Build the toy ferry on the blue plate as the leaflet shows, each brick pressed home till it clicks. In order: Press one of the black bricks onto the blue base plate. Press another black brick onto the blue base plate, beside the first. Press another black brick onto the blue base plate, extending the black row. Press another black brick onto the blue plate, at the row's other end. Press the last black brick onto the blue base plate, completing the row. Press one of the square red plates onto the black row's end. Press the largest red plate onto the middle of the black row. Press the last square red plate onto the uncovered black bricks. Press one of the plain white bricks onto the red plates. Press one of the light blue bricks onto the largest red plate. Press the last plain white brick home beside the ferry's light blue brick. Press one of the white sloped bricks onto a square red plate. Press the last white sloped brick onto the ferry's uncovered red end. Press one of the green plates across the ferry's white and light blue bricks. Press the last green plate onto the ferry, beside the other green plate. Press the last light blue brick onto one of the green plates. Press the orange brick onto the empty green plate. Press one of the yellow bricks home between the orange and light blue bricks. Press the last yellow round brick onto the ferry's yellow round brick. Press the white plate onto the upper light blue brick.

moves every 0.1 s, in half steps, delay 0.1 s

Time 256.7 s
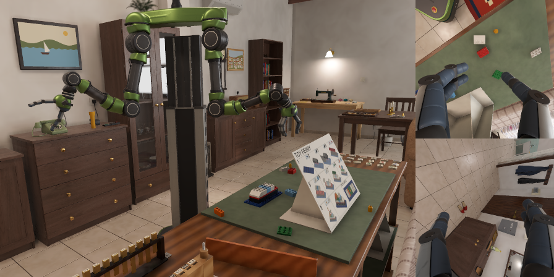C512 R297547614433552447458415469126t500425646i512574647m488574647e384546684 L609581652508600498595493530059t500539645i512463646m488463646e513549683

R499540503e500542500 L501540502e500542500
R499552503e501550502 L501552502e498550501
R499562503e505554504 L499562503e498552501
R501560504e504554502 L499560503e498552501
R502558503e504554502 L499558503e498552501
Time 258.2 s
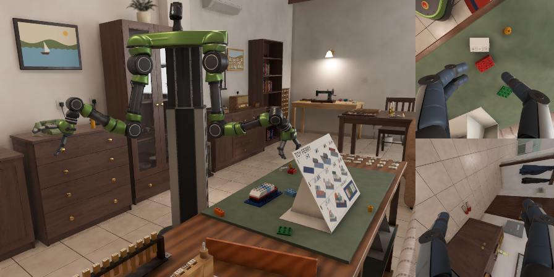C512 R297580614433552447458415469126t500425646i512574647m488574647e385579685 L610614652508600498595493530059t500539645i512463646m488463646e512581683

R499540503e495552496 L499540503e502552499
R499526503e495540496 L499528503e503542498
hold
hold
hold
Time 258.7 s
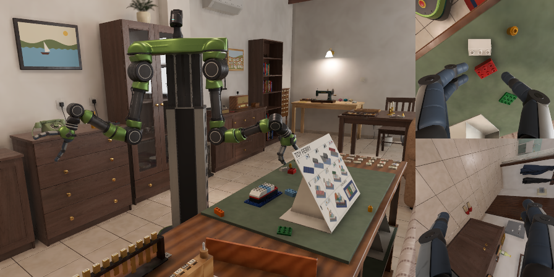C512 R296586614433552447458415469126t500425646i512574647m488574647e384586684 L609620652508600498595493530059t500539645i512463646m488463646e513589683

hold
hold
L493506512499496503500
L486510522500492507500
L477518537502486511500
L473522542502486513500
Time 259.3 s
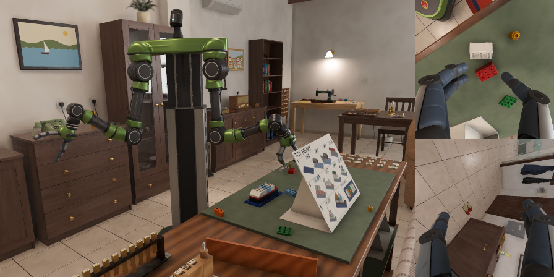C512 R296586614433552447458415469126t500425646i512574647m488574647e384586684 L607621655505600499594496533059t500539645i512463646m488463646e512588683

L476524536502488511500
L484524523
L493516512502496503500
hold
hold
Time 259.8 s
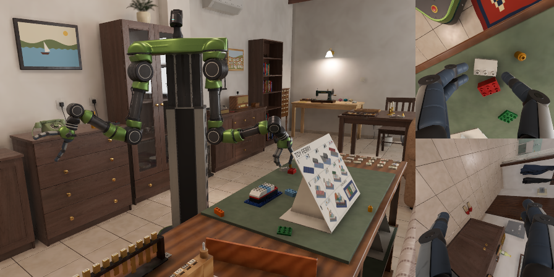C512 R296586614433552447458415469126t500425646i512574647m488574647e384586684 L604626660500600500592500539059t500539645i512463646m488463646e510588684

hold
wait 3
L502508503
L502518503497500499500
L502530503
L502534503
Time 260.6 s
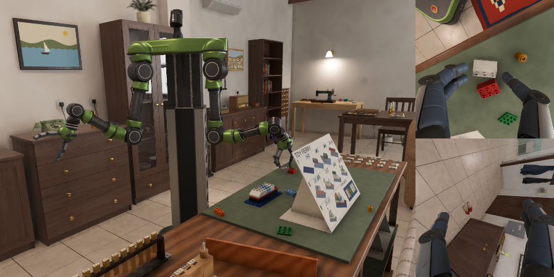C512 R296586614433552447458415469126t500425646i512574647m488574647e384586684 L604628660500600500592500539059t500539645i512463646m488463646e509588684

L501530502500500500500
L501524502
hold
hold
L499502503
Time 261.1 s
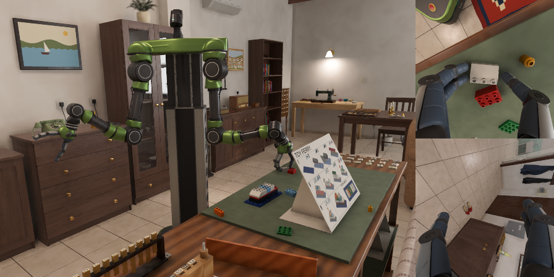C512 R296586614433552447458415469126t500425646i512574647m488574647e384586684 L605633660500600500592500539059t500539645i512463646m488463646e509588684

Lt500496500i500504500m500504500
Lt500495500i500505500m500505500
Lt500495500
Lt500495500i500505500m500505500
Lt500495500i500505500m500505500
Lt500495500i500505500m500505500
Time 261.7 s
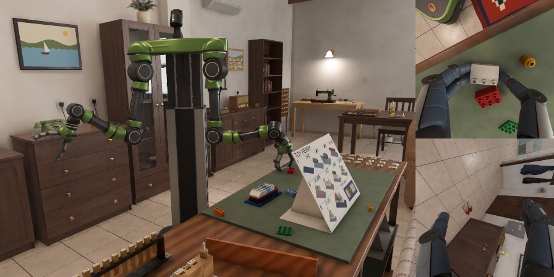C512 R296586614433552447458415469126t500425646i512574647m488574647e384586684 L604633660500600500592500539045t500532645i512469647m488469646e509588684

Lt500500501i500505500m500505500
Lt500491498i500507499m500507499
Lt500480494i500514497m500514497
Lt500471489i500519494m500519494
Lt500473490i500520494m500520494
Lt500473490i500522493m500522493
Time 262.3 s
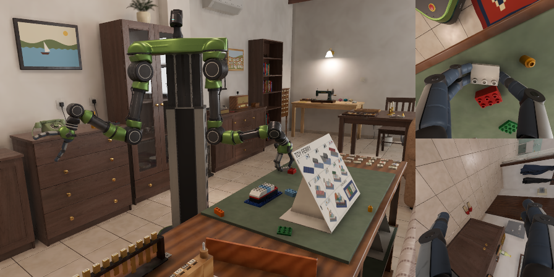C512 R296586614433552447458415469126t500425646i512574647m488574647e384586684 L604633660500600500592500539041t500529645i512471647m488471647e509588684

Lt500474491
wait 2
L501482502
L499464498
L496442476500510500500
L490432449499520503500
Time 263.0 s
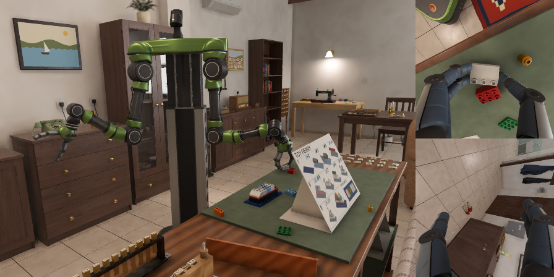C512 R296586614433552447458415469126t500425646i512574647m488574647e384586684 L604628659500600500593500538041t500529644i512471647m488471647e509588684

L481434414499534506500
L471444389501542509500
L462458371501550509500
L456470366501552509500
L450480365498554508500
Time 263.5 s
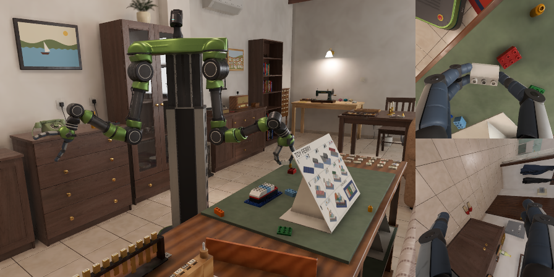C512 R296586614433552447458415469126t500425646i512574647m488574647e384586684 L599617639496600501599504512041t500529644i512471647m488471647e515588681

L447486367497554507500
L444490366496554505500
L440492367498552504500
L438494368497550502500
L436496369496550501500
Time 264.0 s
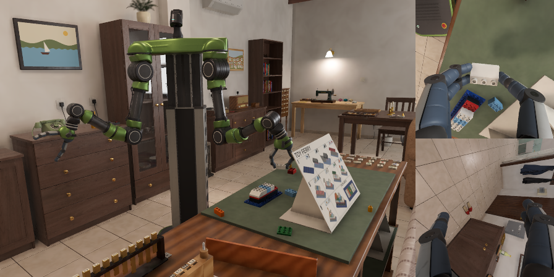C512 R296586614433552447458415469126t500425646i512574647m488574647e384586684 L586615607493600504595507470041t500529644i512471647m488471647e520587672

L435496370494550499500
L433498374493548497500
L437504388495542496500
L444508405495536496500
L461514435495524496500
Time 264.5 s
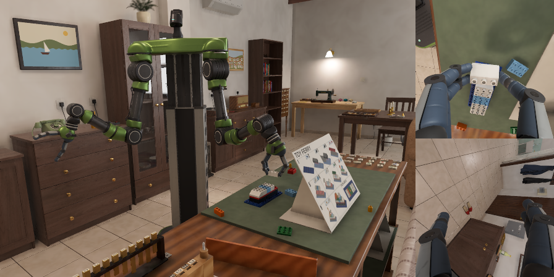C512 R296586614433552447458415469126t500425646i512574647m488574647e384586684 L572615581497600503580504440041t500529644i512471647m488471647e522585663

L476516461496514498500
L490514485
hold
L500502500
hold
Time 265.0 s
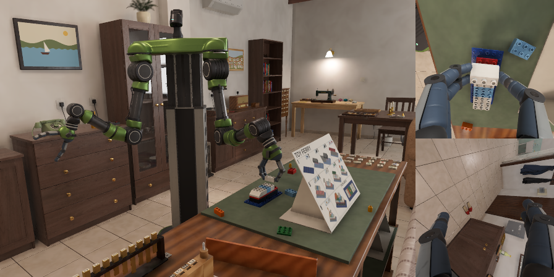C512 R296586614433552447458415469126t500425646i512574647m488574647e384586684 L569617576498600502576503435041t500529644i512471647m488471647e521585661

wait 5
L504506502500502500500
L506516501498502501500
L506524501
L504528502
L501524502
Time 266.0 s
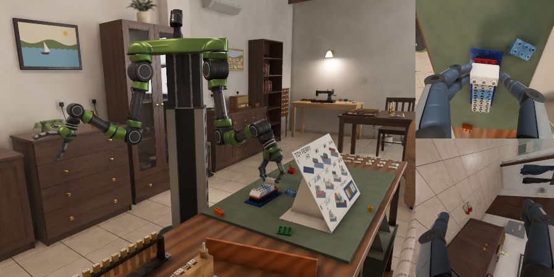C512 R296586614433552447458415469126t500425646i512574647m488574647e384586684 L570620576498600501575503434041t500529644i512471647m488471647e521585662

L501518502t500475492i500523493m500523493
L502512499500502500500
L502510499
L499506498
hold
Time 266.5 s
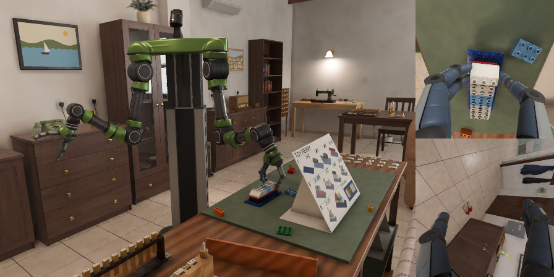C512 R296586614433552447458415469126t500425646i512574647m488574647e384586684 L570624576497600502575503434041t500529644i512471647m488471647e521585662

L497502502
L496502505
L498502504
L501502502
L501508502
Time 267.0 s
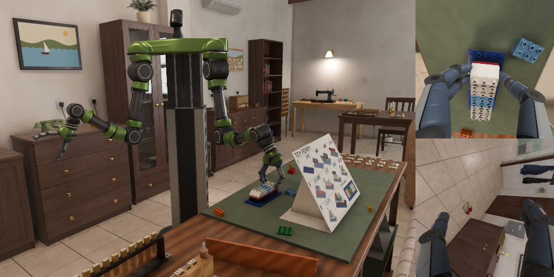C512 R296586614433552447458415469126t500425646i512574647m488574647e384586684 L569624576498600501575503434041t500529645i512471647m488471646e521586663

L502512503
L501518504
L501524504
L501528504
L501532504
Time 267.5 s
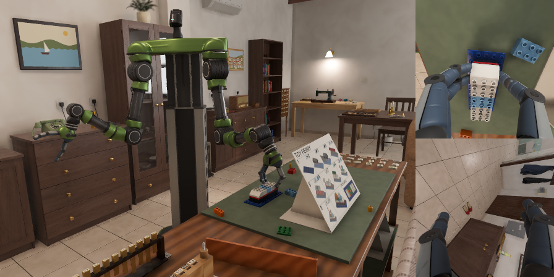C512 R296586614433552447458415469126t500425646i512574647m488574647e384586684 L569625576498600501575502434041t500529645i512471646m488471646e521586663

L501528504t500474491i500521494m500521494
hold
hold
L501512504
L502498503t500480494i500517496m500517496
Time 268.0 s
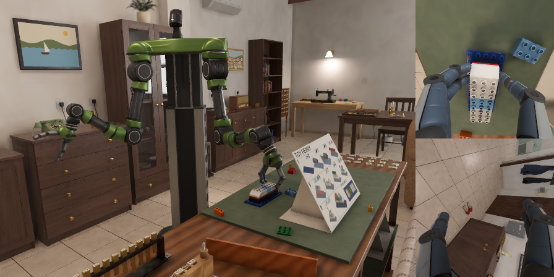C512 R296586614433552447458415469126t500425646i512574647m488574647e384586684 L569625575498600500575502434041t500529644i512470646m488471646e521585663

L501496502t500493498i500506499m500506499
Lt500501500i500499500m500499500
Lt500502500i500498500m500498500
Lt500503500i500498500m500498500
Lt500504500i500497500m500497500
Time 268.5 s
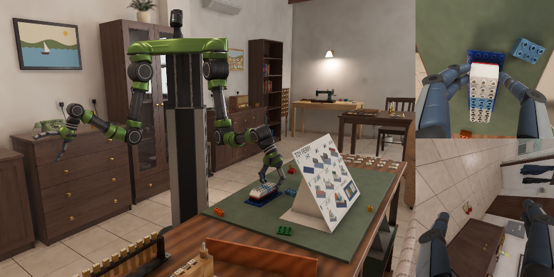C512 R296586614433552447458415469126t500425646i512574647m488574647e384586684 L570625575497600502575503434046t500531644i512468646m488468646e521586663

Lt500507501i500495500m500495500
R501500502 L501498502
hold
hold
hold
